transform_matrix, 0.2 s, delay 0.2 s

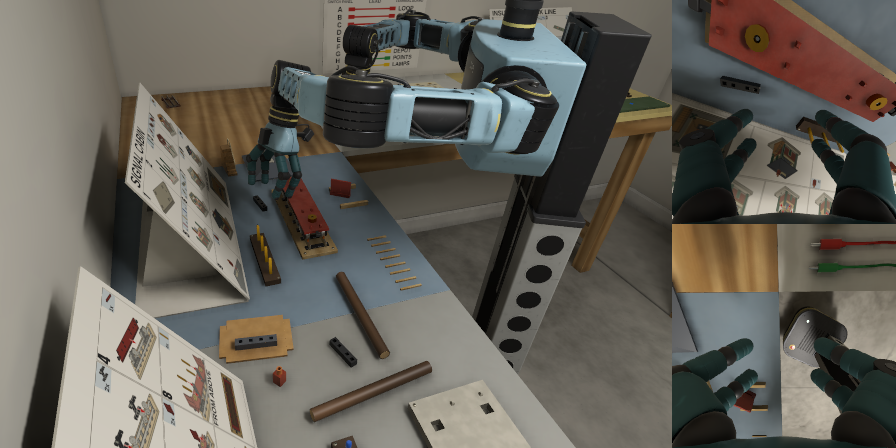R 364 -178 100, 0 0 -100, -89 -46 0, 57, tips 19 -37 119, 19 36 119, -19 36 119, -19 -36 119. L 511 141 89, 16 25 -96, -80 60 2, 64, tips 18 40 131, 19 -40 131, -19 -40 131, -19 40 131. Base. Camera 282 959 588, 8 -81 -58, -99 -13 4
right matrix: 0.460 -0.888 0.002 0.364 -0.888 -0.460 -0.002 -0.178 0.003 -0.001 -1.000 0.100; gripper: 0.057; thumb: 0.019 -0.037 0.119; index: 0.019 0.036 0.119; middle: -0.019 0.036 0.119; ring: -0.019 -0.036 0.119
left matrix: -0.583 -0.797 0.159 0.511 -0.759 0.603 0.246 0.141 -0.292 0.023 -0.956 0.089; gripper: 0.064; thumb: 0.018 0.040 0.131; index: 0.019 -0.040 0.131; middle: -0.019 -0.040 0.131; ring: -0.019 0.040 0.131
base: 0.000 0.000 0.000

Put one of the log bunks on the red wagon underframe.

right thumb: 0.019 -0.036 0.119; index: 0.019 0.037 0.119; middle: -0.019 0.037 0.119; ring: -0.019 -0.037 0.119
left matrix: -0.718 -0.622 0.312 0.564 -0.566 0.783 0.258 0.099 -0.405 0.009 -0.914 0.044; gripper: 0.065; thumb: 0.018 0.041 0.131; index: 0.019 -0.041 0.131; ring: -0.019 0.041 0.131
